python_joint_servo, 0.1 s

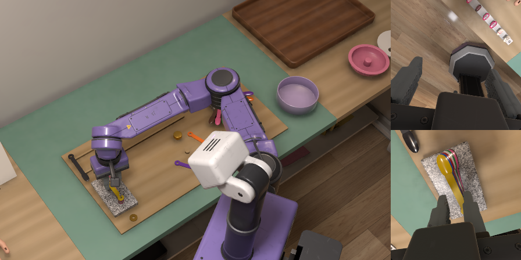R joints 90 58 82 110 57 99 -116, 477 -234 80, 0 0 -100, -68 -74 0, 23. L joints 152 34 33 88 -11 -101 57, 520 266 326, 0 0 -100, 0 -100 0, 94. Torso joints 723. Base. Camera -48 624 1655, 19 -57 -80, -93 -37 4
right.servo_j([1.572, 1.010, 1.426, 1.911, 0.996, 1.722, -2.020])
right.gripper.move(0.023)
left.servo_j([2.649, 0.591, 0.577, 1.537, -0.191, -1.767, 0.999])
left.gripper.move(0.094)
torso.move(0.723)
base.move(0.000, 0.000, 0.000)

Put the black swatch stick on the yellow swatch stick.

right.servo_j([1.537, 0.975, 1.468, 1.810, 0.985, 1.740, -1.578])
left.servo_j([2.649, 0.590, 0.577, 1.536, -0.191, -1.767, 0.999])
